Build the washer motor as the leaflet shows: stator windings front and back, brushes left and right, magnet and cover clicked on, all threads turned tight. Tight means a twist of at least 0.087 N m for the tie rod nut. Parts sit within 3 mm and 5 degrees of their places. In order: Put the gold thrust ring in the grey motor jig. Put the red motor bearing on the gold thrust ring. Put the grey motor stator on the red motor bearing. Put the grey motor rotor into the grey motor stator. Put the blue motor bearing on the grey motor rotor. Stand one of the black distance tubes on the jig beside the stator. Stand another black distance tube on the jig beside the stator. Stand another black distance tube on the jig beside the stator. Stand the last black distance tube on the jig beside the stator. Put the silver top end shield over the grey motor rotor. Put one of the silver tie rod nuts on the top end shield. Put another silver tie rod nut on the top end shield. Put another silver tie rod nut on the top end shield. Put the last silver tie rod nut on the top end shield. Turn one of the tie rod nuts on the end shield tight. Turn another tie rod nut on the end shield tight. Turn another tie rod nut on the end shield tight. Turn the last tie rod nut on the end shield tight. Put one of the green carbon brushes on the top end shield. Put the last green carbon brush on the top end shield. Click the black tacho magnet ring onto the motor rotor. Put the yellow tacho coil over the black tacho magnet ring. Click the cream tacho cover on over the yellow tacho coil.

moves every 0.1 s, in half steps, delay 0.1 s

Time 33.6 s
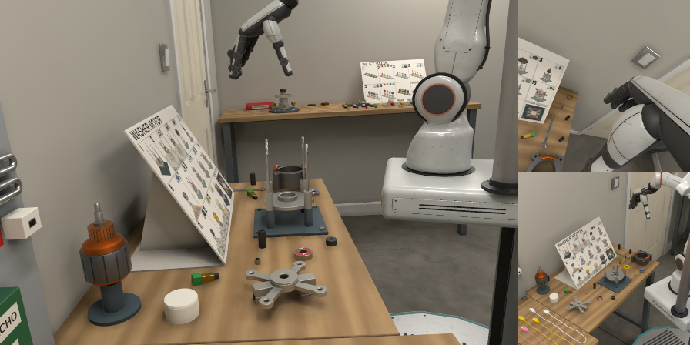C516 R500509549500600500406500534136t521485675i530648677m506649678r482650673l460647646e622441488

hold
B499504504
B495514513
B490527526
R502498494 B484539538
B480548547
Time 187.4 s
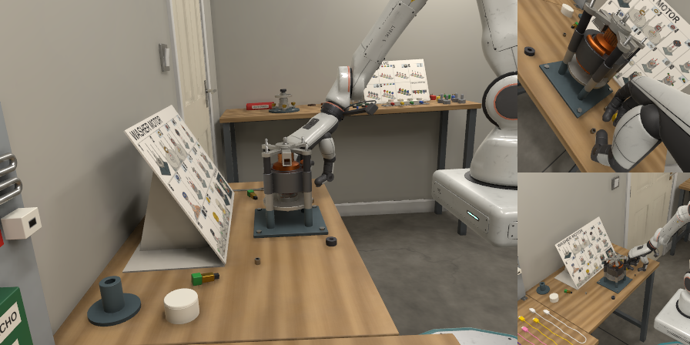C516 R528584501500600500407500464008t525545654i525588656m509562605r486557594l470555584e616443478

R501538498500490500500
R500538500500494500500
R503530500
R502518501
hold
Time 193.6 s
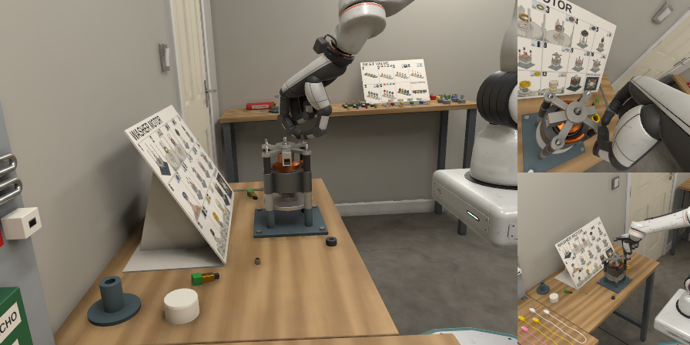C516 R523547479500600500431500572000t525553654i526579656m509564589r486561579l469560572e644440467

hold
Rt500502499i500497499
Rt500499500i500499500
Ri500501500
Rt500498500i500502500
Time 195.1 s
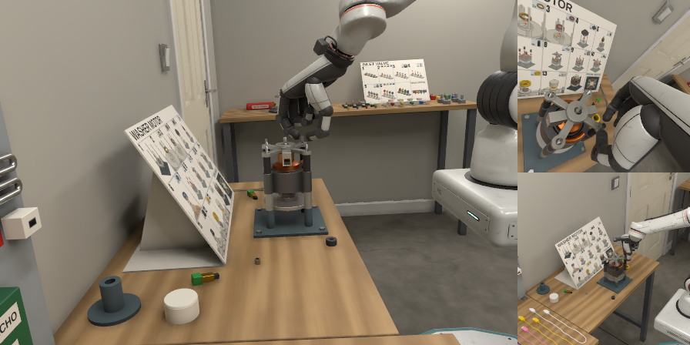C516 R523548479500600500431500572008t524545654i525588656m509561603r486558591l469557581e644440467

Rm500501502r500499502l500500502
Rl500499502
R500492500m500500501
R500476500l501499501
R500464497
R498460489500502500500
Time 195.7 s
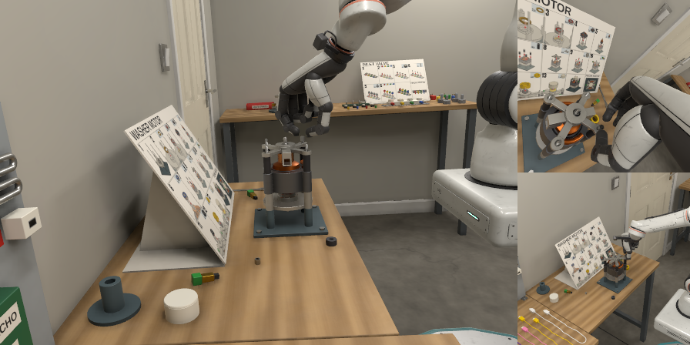C516 R522544479499600500431500572009t524545654i525588656m509562605r486557594l470555585e645440467

R491468466500506500500
R480482436502510501500
R474500414502514501500
R473512403502516501500
R473524403502516501500
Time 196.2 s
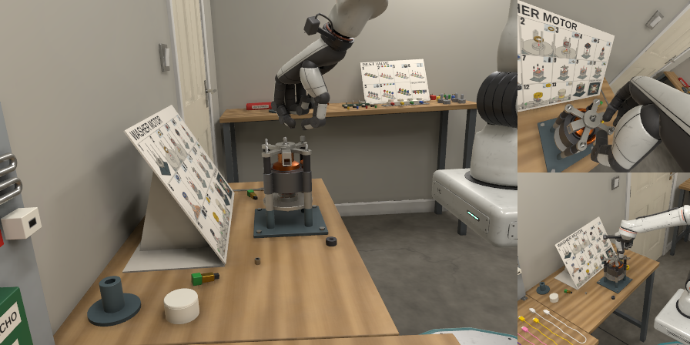C516 R518539464498600502438498578008t524545654i525588656m509562605r486557594l470555585e640440467

R471534404502516501500
R468548412499516502500
R464558421497516500500
R460568433496516499500
R457574443496516499500
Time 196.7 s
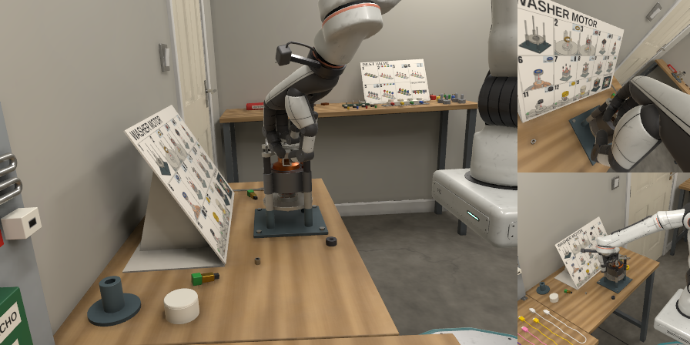C516 R509552439498600504451496587008t524545654i525588656m509562605r486557594l470555585e617442456

R455578449494518498500
R456582452494518498500
R458580456496518499500
R461578459494516501500
R468570466494512501500
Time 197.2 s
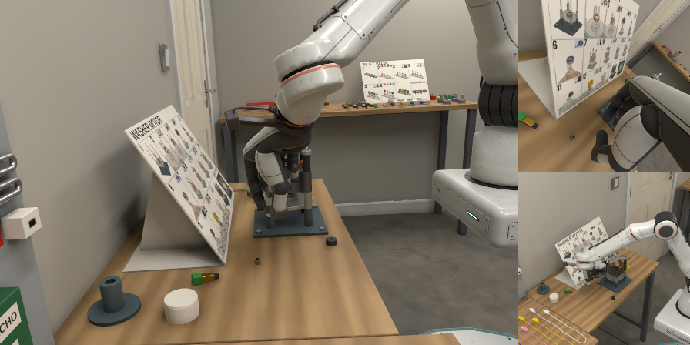C516 R498574425500600501467499595008t524545654i525588656m509562605r486557594l470555585e593454441

R481550479497508500500
R490528490
R497510498499502502500
hold
R502498501497500500500
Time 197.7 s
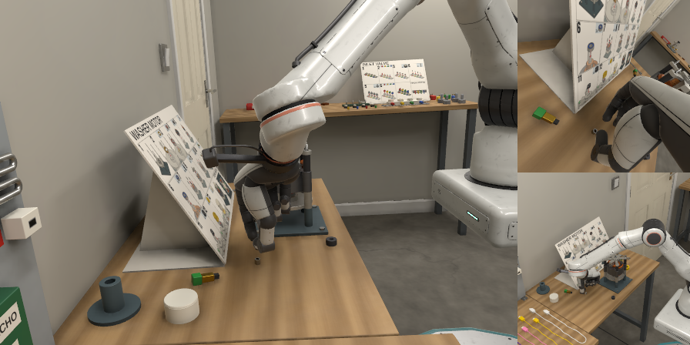C516 R494584420500600500473500596008t524545654i525588656m509562605r486557594l470555585e583464434

hold
hold
R502514504
R502530504
R502538504
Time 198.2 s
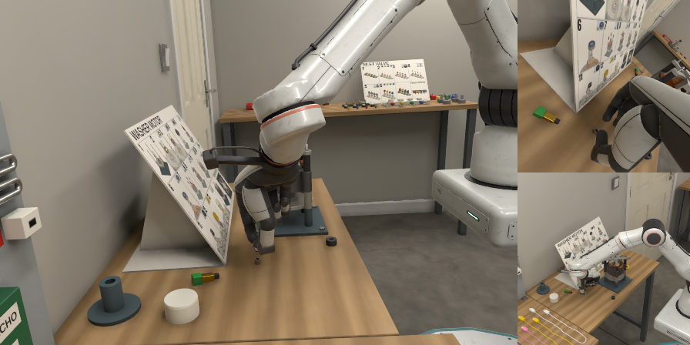C516 R494586421501600499473501596008t524545654i525588656m509562605r486557594l470555585e583464434

R502534504
R503526502
R502516501
R502504501
hold
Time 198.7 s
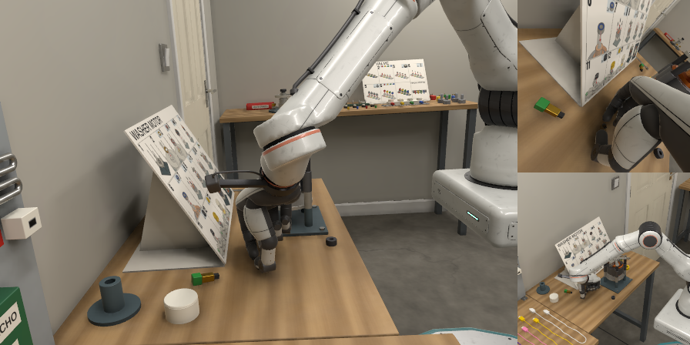C516 R494594421501600499473501596008t524545654i525588656m509562605r486557594l470555585e580467433

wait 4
R503498502
hold
hold
hold
Rt500505500i501495500
hold
Ri501495500
Rt500503500i500495500
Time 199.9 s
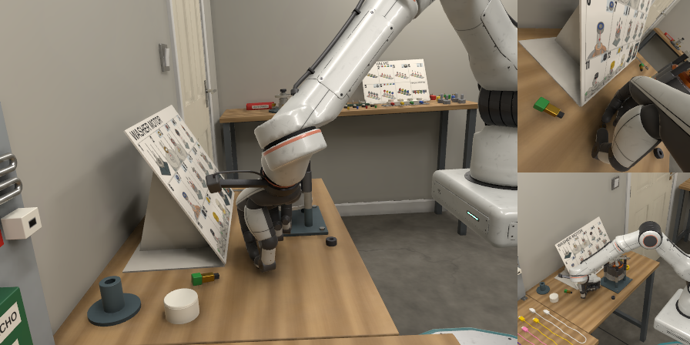C516 R494594421500600499473501596002t524549654i526584657m509562605r486557594l470555585e580467433

Ri500495500
Rt500503500i500495500
Rt500503500i501495500
Rt500501499i500498499r500500499
Rt501503498i501497497m500500497r500501497l500501497
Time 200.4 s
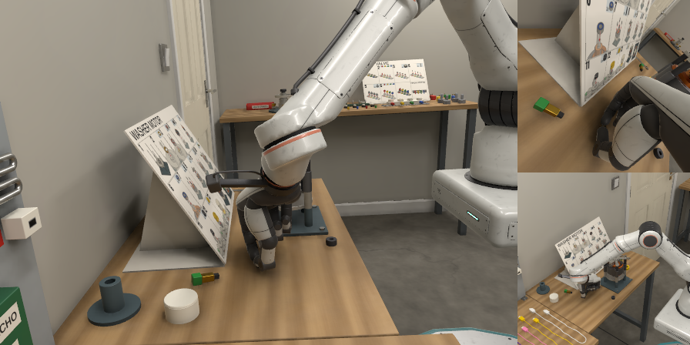C516 R494594421500600499473501596000t524552655i526579658m509562605r486557594l470555585e580467433

Rt501505497i501495496m500499495r500500496l501500496
Rr500500496l501501496
Rt501506498m500500495r500500496l501501496
Rm500500495r500500496l501501496
Rr500501496
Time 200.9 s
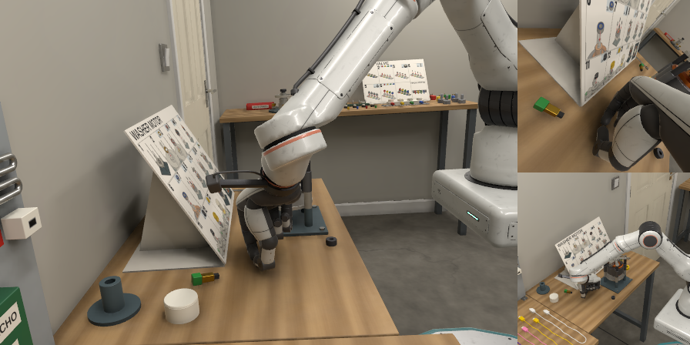C516 R494594421500600499473501596000t525552654i526579656m509561599r486557588l470557579e580467433

Rm500500496r500501496l500501497
R502490501m500500496r499501496l500501497
R502478501
R502462507502498501500m500501496r499501497l500501497
R504446515502494501500
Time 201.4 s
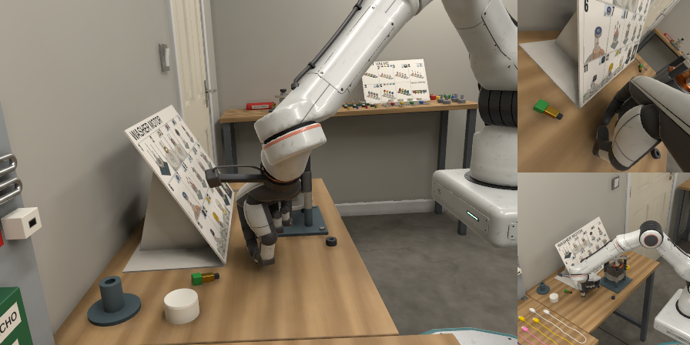C516 R494591421500600499473501596000t525553654i526579656m509561593r486558583l470558575e581466433

R507430528500488500500
R512416541500482500500i501495498m500502499r500502499l500501499
R513410550500478500500
R514406552501478498500
R515408554503478500500r500502499
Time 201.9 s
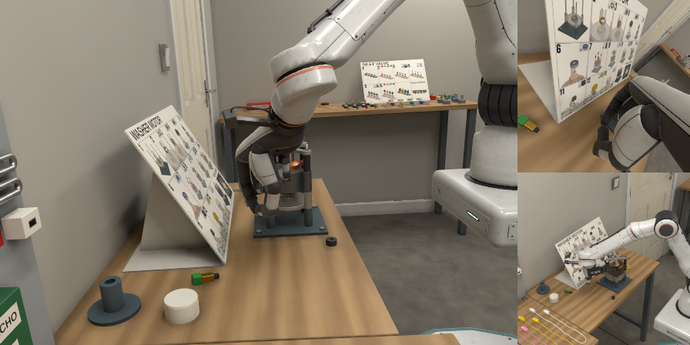C516 R496570431500600499458501591000t525553654i527579656m509564589r486560580l469560572e593454443

R514410552503476500500
R515412561501476498500
R515420571500476500500
R514434578500478500500
R514452578500480500500
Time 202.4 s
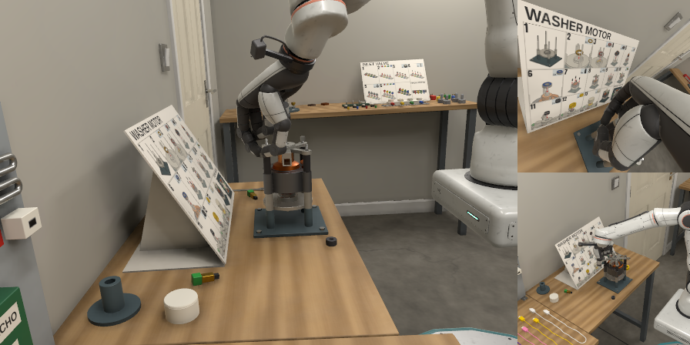C516 R499547447500600500438500579000t525553654i527579656m509564589r486561579l469560572e612443457

R512474564500484500500
R509498539499492502500
R505510516500496500500
R504508505
hold
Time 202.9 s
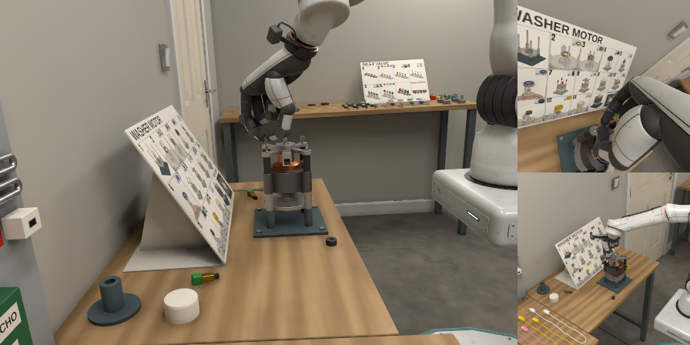C516 R501543459501600499430501572000t525553654i527579656m509564589r486561579l469560572e622441463

hold
R500504497502502501500
R500510497
R501514498500502500500
R500512500
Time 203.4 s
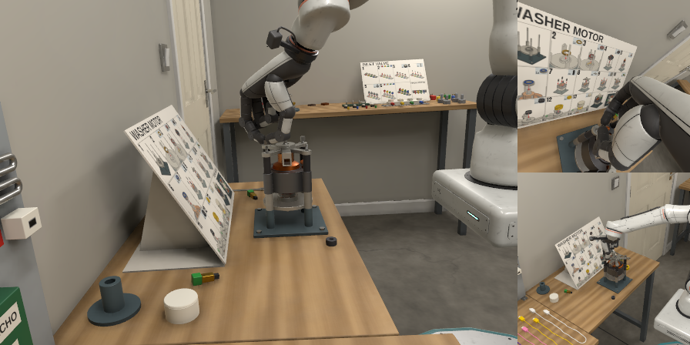C516 R501545459500600500431501572000t525553654i527579656m509564589r486561579l469560572e621441462

R500510500
R502510501
hold
hold
hold
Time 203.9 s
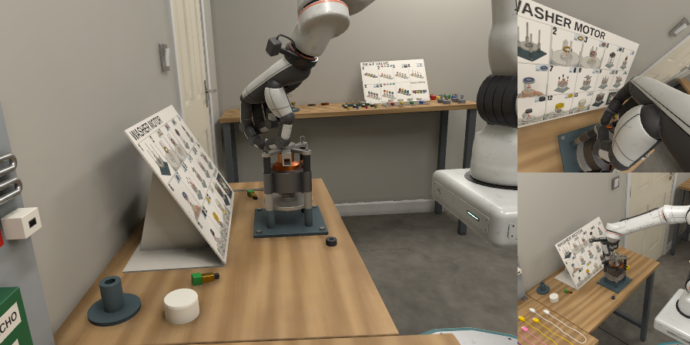C516 R501547458500600499431501573000t525553654i526579657m509564589r486561579l469560572e620441462

Rt500504498i500495498
Rt500501499i500498499
Rt500499500i500501500
Rt500498500
Rt500498500i500502500
Rt500497500i500503500
Rt500494501i499507500m500499502r500499502l500499502
Ri499507500m500499508r500500505
Rm500497510r500499506l501497507
Rm500499510r500495506l502496506
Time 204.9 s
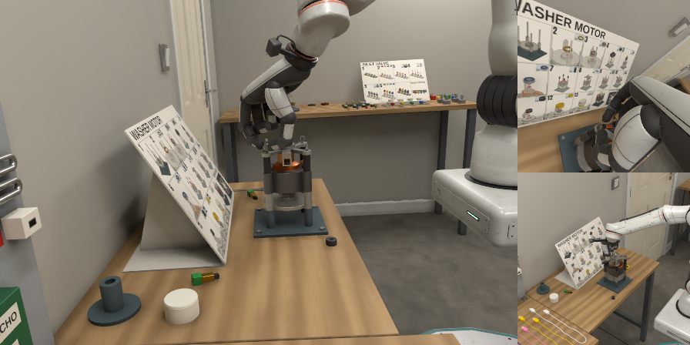C516 R501548458500600499431501573008t524546655i525587657m509563595r486561583l468559574e620441462

Rm500500508r500497508l501498507
Rl501499506
Rr500501505l500501504
Rr500500503l500500502
Rm499500501
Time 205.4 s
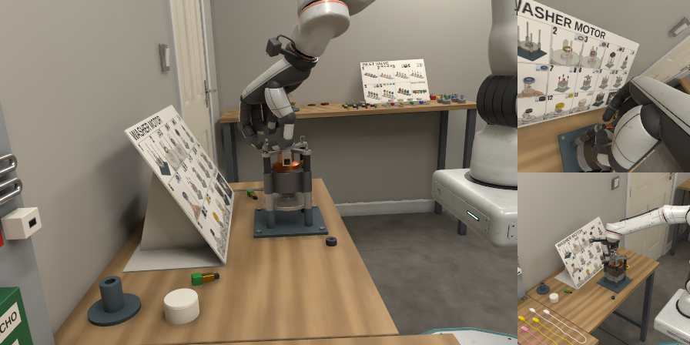C516 R501548458500600499431501573009t524545655i525589657m509562605r486558593l469556584e620441462

hold
Rm500500501
hold
R502496501
R502484501
R502470501
R502462507500498500500
R502462514499494502500
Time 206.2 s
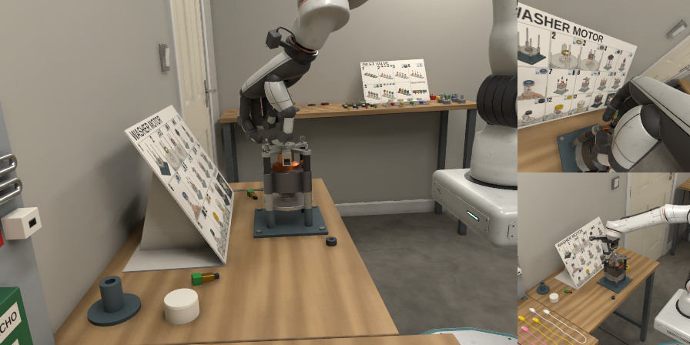C516 R501544458500600499431501573009t524545655i525589657m509562605r486557594l469555584e621441462

R502474534499486502500
R503488557497478500500
R504500572496470502500
R504506578495466504500
R507512575493468502500
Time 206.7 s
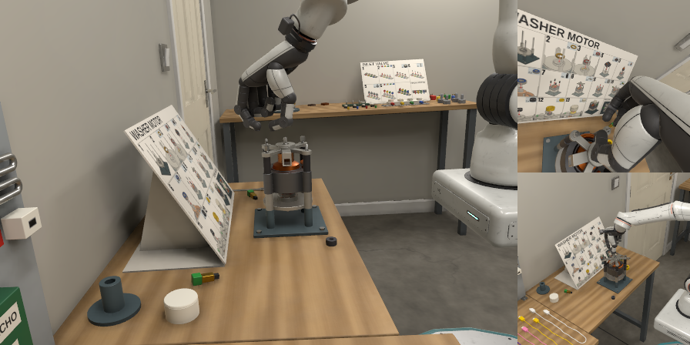C516 R501540471500600497418502557009t524545655i525589657m509562605r486557594l469555584e628440465

R509520572494470501500
R509528562496472502500
R510534550498474503500
R512538544498476503500
R514546535499478502500
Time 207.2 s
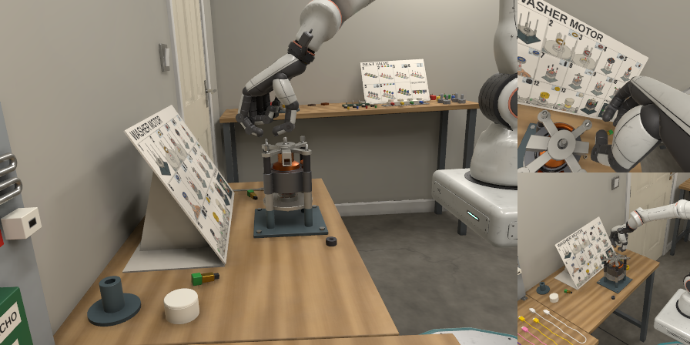C516 R503547488500600492405503532009t524545655i525589657m509562605r486557594l469555584e629440467

R513550527499480502500
R515554521497478500500
R514558518498478503500
R513562512498480503500
R514566511499478502500
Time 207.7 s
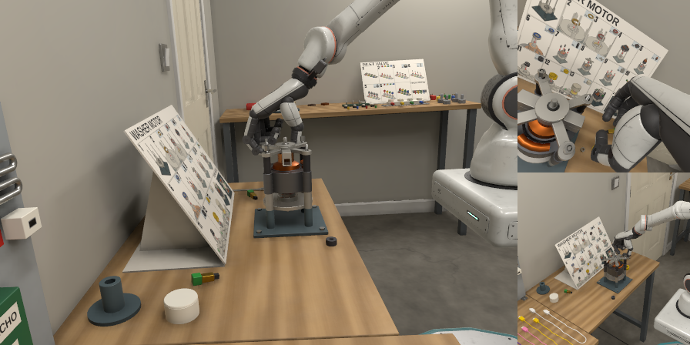C516 R506561494501600491401502512009t524545655i525589657m509562605r486557594l469555584e622441470

R514568511500478503500
R514572511499478504500
R514566508498480503500
R510552507499486502500
R508534503500492503500
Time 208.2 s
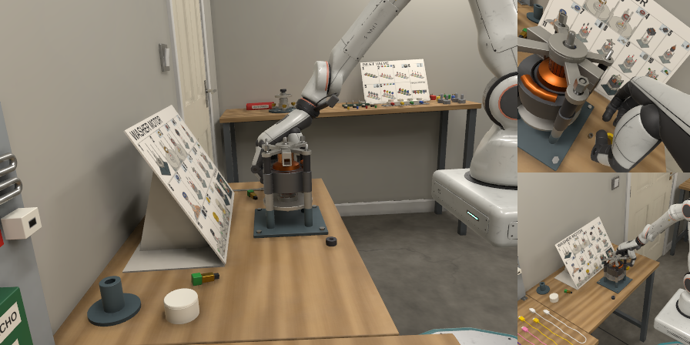C516 R510580497501599490400500493009t524545655i525589657m509562605r486557594l469555584e610444478

R503514500
hold
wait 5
R501500498
hold
hold
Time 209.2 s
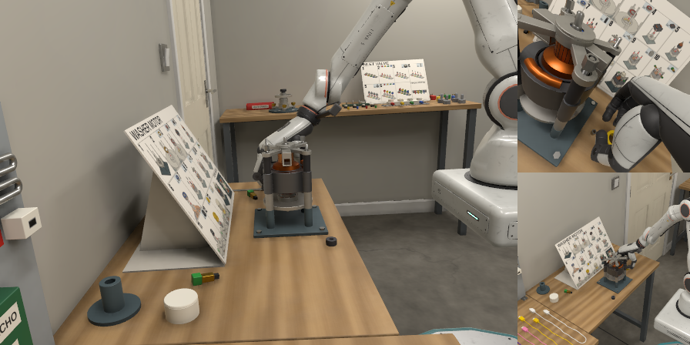C516 R510584497500600490400499491009t524545655i525589657m509562605r486557594l469555584e607445480

R503498500
hold
R502500501497504500500
R502504501496512499500
R504510501491520498500
R506512499490524500500
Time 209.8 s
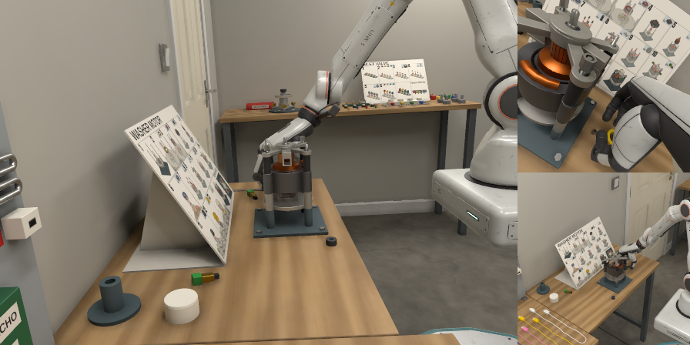C516 R510585497500599488400500497009t524545655i525589657m509562605r486557594l469555584e607446480

R506514502490524500500
R504516501490522500500
R502524497494516501500
R502530494
R502524494500502500500
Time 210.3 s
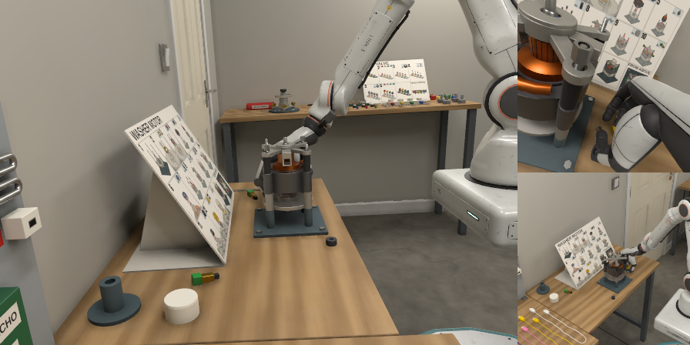C516 R511590496497598480401500516009t524545655i525589657m509562605r486557594l469555584e604446481

R501516496
R501508498
hold
hold
hold
Rt500505500i500495500
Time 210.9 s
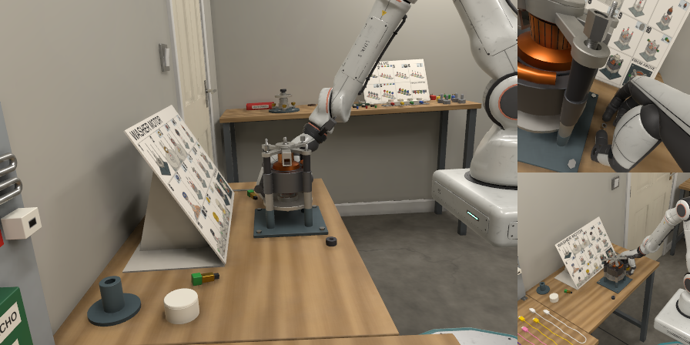C516 R511594496497598480401500516009t524545655i525589657m509562605r486557594l469555584e601448482

hold
Ri501495500
Rt500503500i501495500
Ri501495500
Rt500503500i500495500
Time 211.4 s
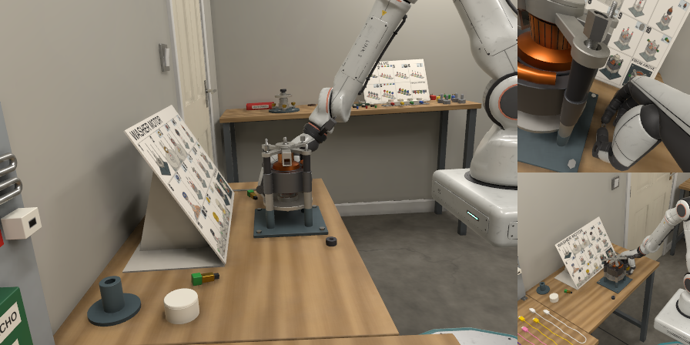C516 R511593496497598480401500516000t524551655i526582657m509562605r486557594l469555584e602448482

Rt500499499i500499499
Rt500501498i500498498m500500499r500500499l501500499
Rt501504497i501496497m500499495r500500496l501501496
Rt501506498i501495498
Rt501505498m500500495r500500496l501501496
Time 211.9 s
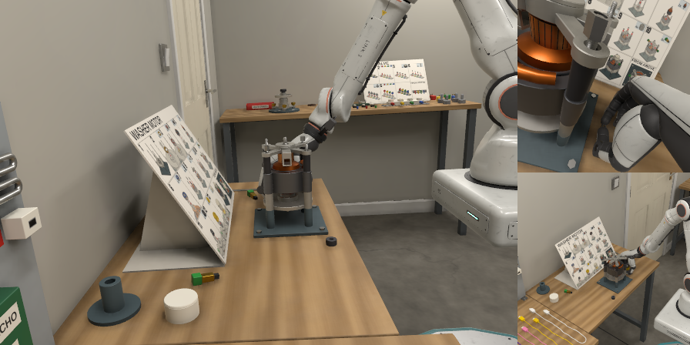C516 R511593496497598480401500516000t525552654i526579656m509561602r486557591l470556582e602448482

Rt500505499i500495498m500500495r500500496l501501497
Rr500500496l501501497
Rm500500496r499501496l500501497
Rt501505498m500500496r499501496l500501497
R500494500
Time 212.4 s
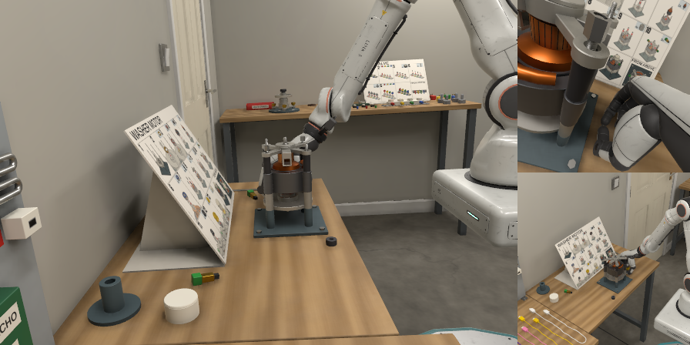C516 R511593496497598480401500516000t524553654i526579656m509561595r486558585l470558577e602448482

R500482500i501494497m500500496r500501496l500501497
R501466498500498500500
R502450497500494500500i501495498m500501497r500501497l500501498
R504434495499488502500m500502498r500502498
R505420494499480502500l500500499
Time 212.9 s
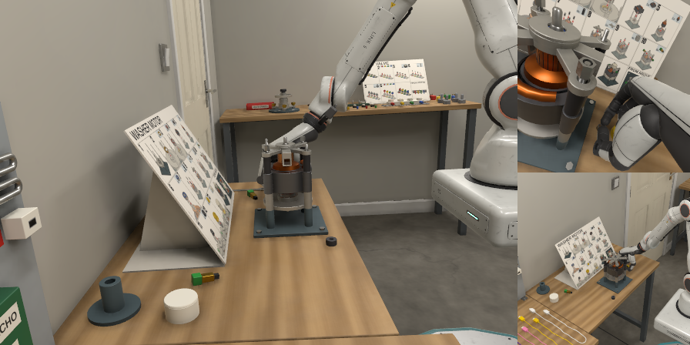C516 R511585495497598480401500513000t525553654i526577656m509562590r486559580l469559573e607445479

R508410493499474502500t501505498m500502499r499502499
R510406490497472500500i501495498
R511400488498468499500
R514400485498466499500
R512404477497466498500
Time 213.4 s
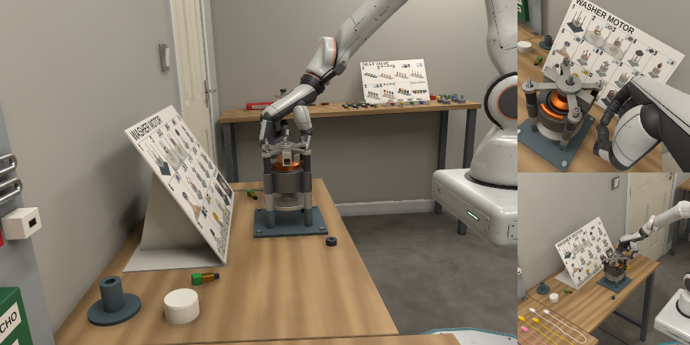C516 R513559493500598480401498487000t525553654i526577657m509564589r485561579l469559572e620441474

R511420461497466498500
R510436446497464498500
R511448431498462499500
R514464424500464497500
R518480419500464497500
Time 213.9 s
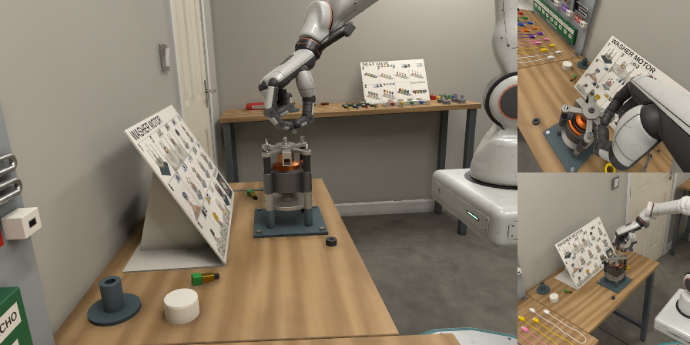C516 R516541479507598481410498456000t525553654i526577657m509564589r485561579l469559572e626440470

R518490419498464499500
R516500425498468499500
R513508435498472499500
R509518457497482498500
R505520479497492498500
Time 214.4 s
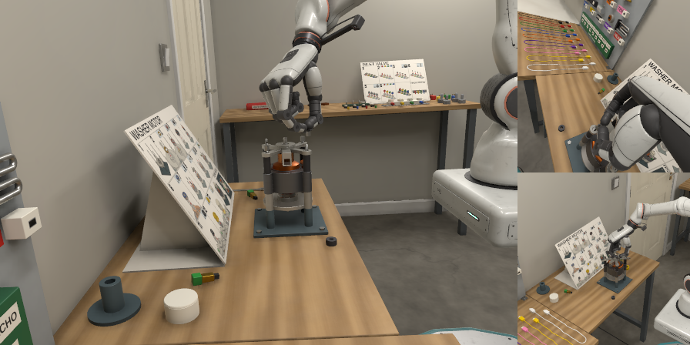C516 R521540460513598486426500432000t525553654i526577657m509564589r485561579l469559572e626440468

R503512492
Rt500503499i500496498
Rt500502500i500497499m500499502r500500502l501499501
Rm500499504r500499503l501499503
R500500500499500502500m500499504r500499503
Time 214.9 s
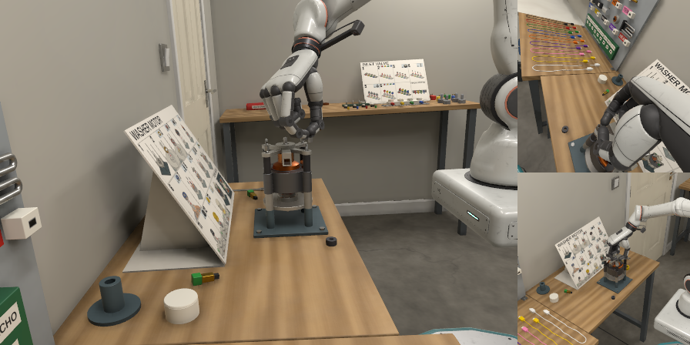C516 R521543458515598485428500431000t524553654i526577657m509564590r485560580l469559573e625440469

R499500502498500503500t501503499m500499504r500499503l501499502
R498500503495500506500
R498500503491500508500
R498498503488500509500
R496500505487500510500l501500501
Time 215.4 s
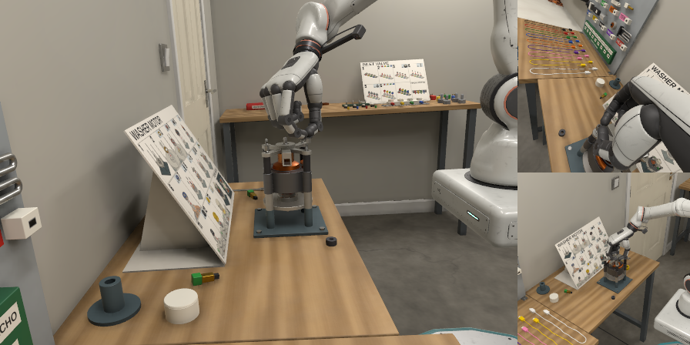C516 R520543458510598480428493431000t525553655i526577657m509562594r486559584l469557576e625440469

R496500505490500510500t500503499
R498500503492500507500t500504499i501496498
R499500502495500504500t500503499
R502500501498500503500i501497498
hold
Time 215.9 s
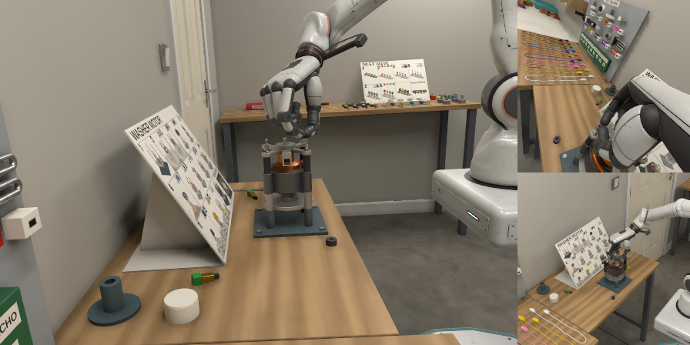C516 R519543459503596473429483432000t524554655i526577657m509562594r486559584l470557576e623441470

hold
hold
R502504501501500498500
R500508503
R500512503
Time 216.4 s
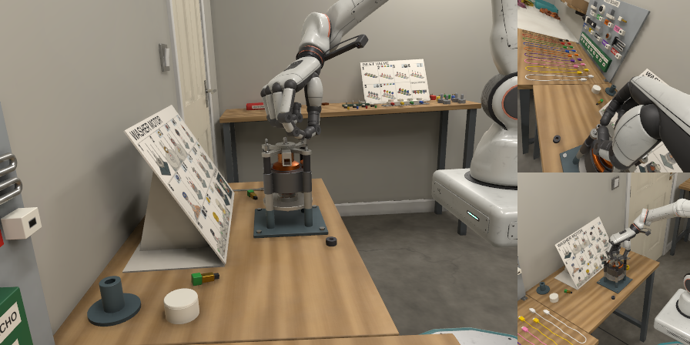C516 R519544459503596473429483432000t524554655i527577657m509562594r486559584l470557576e624441470

R502512501
hold
hold
hold
Rt500502499i500498499
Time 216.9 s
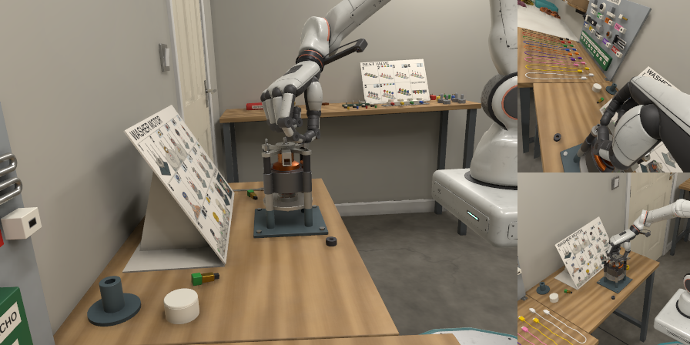C516 R519546459503596473429484432000t524554655i527577657m509562594r486559584l470557576e622441471

Rt501500500i500499500
Rt500499500i500501500
R500500500t500498500i500502500
Rt500497500i500503500
Rt500493500i499508500m500500503r500500503l500499502
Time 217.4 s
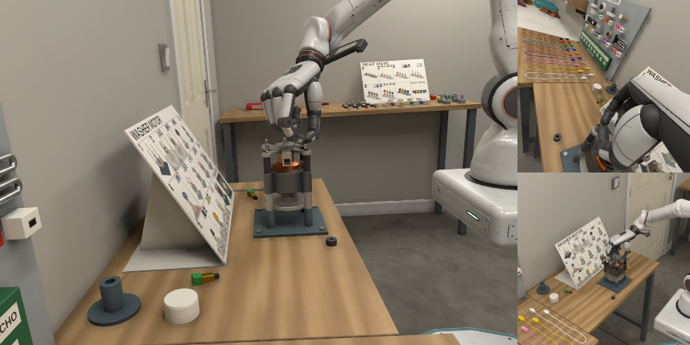C516 R519546459503596473429484432000t524552655i527578657m509562594r486559584l470557576e622441471

Rt500493500i498509500
Rm499500508l500499502
Rm499500508r500500503l500500502
Rm500499505l501500502
Rm500500503r500500503l501500502
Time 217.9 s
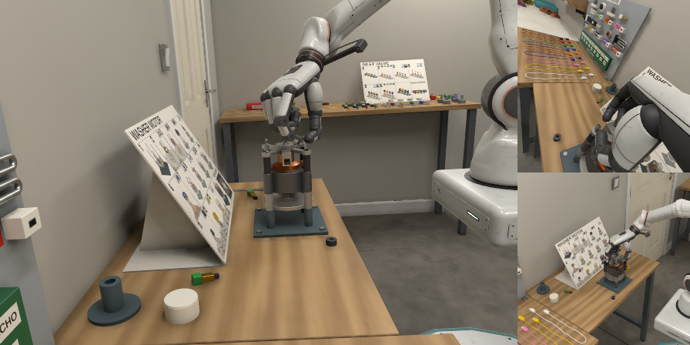C516 R519546459503596473429483432009t524545655i525588657m509562603r486559588l469556580e622441471

Rr500500503l501500502
Rl500500502
Rr500499502l500500503
hold
Rr500499501
Rr500499501l501499501
Rr500499501
R502490501
R502476501
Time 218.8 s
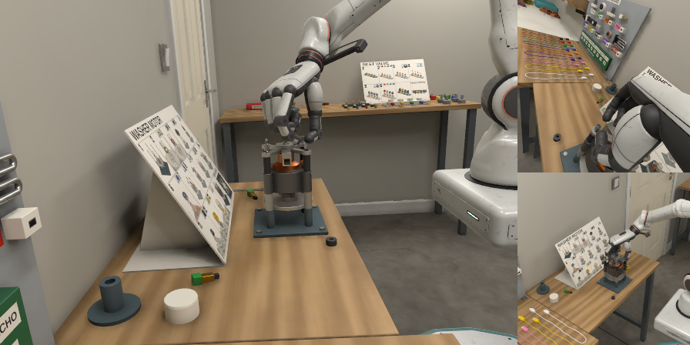C516 R519546459503596473429484432009t524545655i525588657m509561605r486557594l470555585e622441471

R499464504
R496460512501502498500
R486470532501508498500
R470488560503514500500
R460508580504518501500
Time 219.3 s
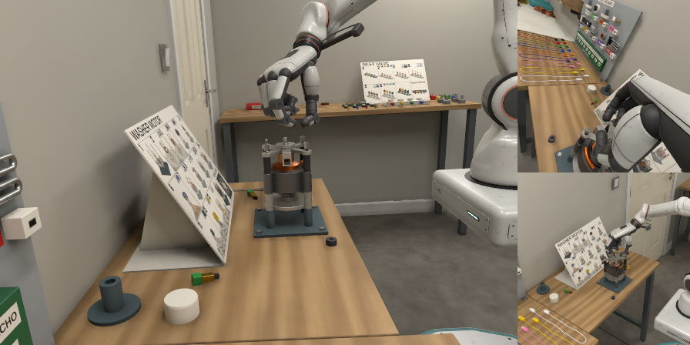C516 R516537464502597474426484435009t524545655i525588657m509561605r486557594l470555585e625440470

R456518589504520501500
R456524589506520502500
R456528589506522502500
R453532590507522500500
R453536587509522502500
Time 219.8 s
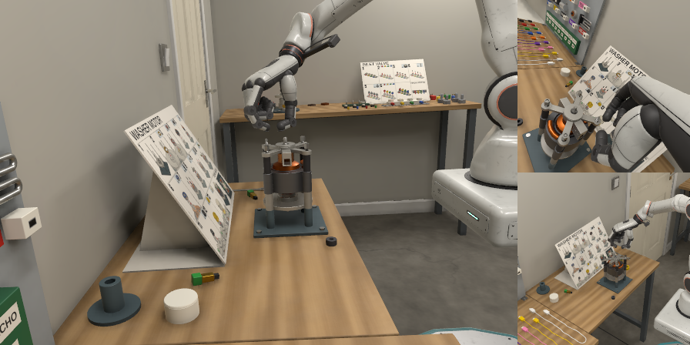C516 R504544489498597477415487449009t524545655i525588657m509561605r486557594l470555585e614443477

R453536584509522502500
R453536584509522502500
R453538584509520502500
R453538584509522502500
R451538583507522500500
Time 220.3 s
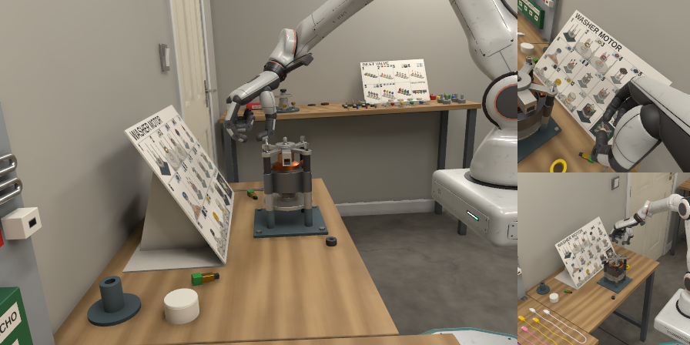C516 R490554512496599484407490466009t524545655i525588657m509561605r486557594l470555585e602449487

R451538583507522500500
R448542581510522500500
R444542573510520500500
R436546560510520500500
R423552543511520498500
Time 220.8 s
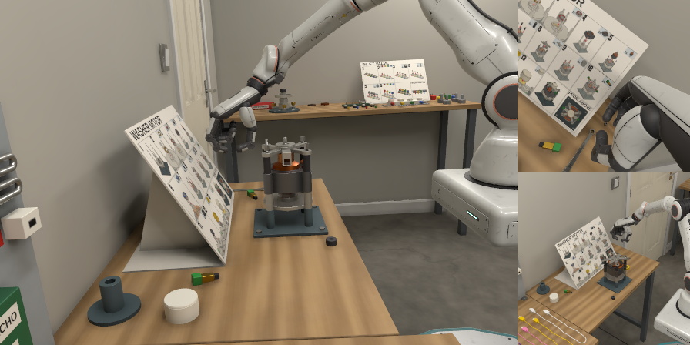C516 R475566534496599490401494484009t524545655i525588657m509561605r486557594l470555585e589459497

R421556523512516497500
R419560512512514497500
R431554506511512498500
R452540501508508499500
R473524500506506502500
